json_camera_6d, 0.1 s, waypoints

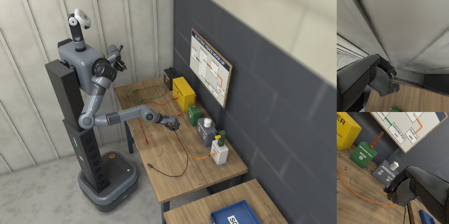R 33 104 1676, 31 73 60, 91 -40 2, 7, tips 17 34 123, 24 58 125, 6 57 124, -14 43 56. L -377 -367 2230, 61 59 54, 72 -11 -69, 23, tips 17 -27 124, 25 -67 125, 6 -67 125, -13 -40 67. Base. Camera 2246, -1 -74 -68
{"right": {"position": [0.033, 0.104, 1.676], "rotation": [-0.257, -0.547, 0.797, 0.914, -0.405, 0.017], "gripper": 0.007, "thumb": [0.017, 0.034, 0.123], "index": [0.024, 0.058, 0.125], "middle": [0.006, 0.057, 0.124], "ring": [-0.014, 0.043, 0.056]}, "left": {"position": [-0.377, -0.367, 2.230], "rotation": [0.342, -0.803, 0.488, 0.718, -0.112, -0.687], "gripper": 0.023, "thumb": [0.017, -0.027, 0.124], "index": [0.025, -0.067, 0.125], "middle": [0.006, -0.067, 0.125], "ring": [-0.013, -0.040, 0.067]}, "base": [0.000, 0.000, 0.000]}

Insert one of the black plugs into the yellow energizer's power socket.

{"right": {"position": [0.034, 0.053, 1.694], "rotation": [-0.255, -0.543, 0.800, 0.910, -0.414, 0.010], "gripper": 0.000, "thumb": [0.020, 0.053, 0.116], "index": [0.023, 0.049, 0.122], "middle": [0.006, 0.048, 0.120], "ring": [-0.013, 0.042, 0.056]}, "left": {"position": [-0.377, -0.368, 2.231], "rotation": [0.342, -0.802, 0.489, 0.718, -0.113, -0.687], "gripper": 0.023, "thumb": [0.016, -0.027, 0.124], "index": [0.025, -0.067, 0.124], "middle": [0.006, -0.067, 0.124], "ring": [-0.013, -0.040, 0.067]}, "base": [0.000, 0.000, 0.000]}
